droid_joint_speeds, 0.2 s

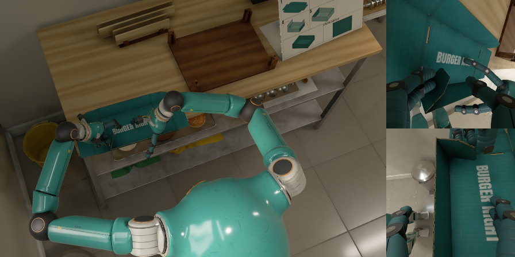R joints 86 29 -49 97 -103 78 -101, 464 112 26, -3 53 -85, 100 -3 -5, 126, tips 0 -75 145, 12 74 147, -12 74 146. L joints 57 73 -21 105 -74 73 -43, 507 209 63, 12 -63 -77, 13 -75 64, 50, tips 0 34 146, 12 -33 146, -12 -33 147. Torso joints 408. Base. Camera -224 311 1642, 37 -22 -90, -39 -92 7

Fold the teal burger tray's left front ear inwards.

[0.00, 0.00, 0.00, 0.00, 0.00, 0.00, 0.00, 0.07, 0.000, 0.000, 0.000, 0.000, 0.000, 0.000, 0.000, 0.000, 0.000, 0.03, -0.03, -0.02, 0.01, -0.03, 0.00, 0.04, 0.61, 0.000, 0.000, 0.000, 0.000, 0.000, 0.000, 0.000, 0.000, 0.000, 0.000, 0.000, 0.000, 0.00]
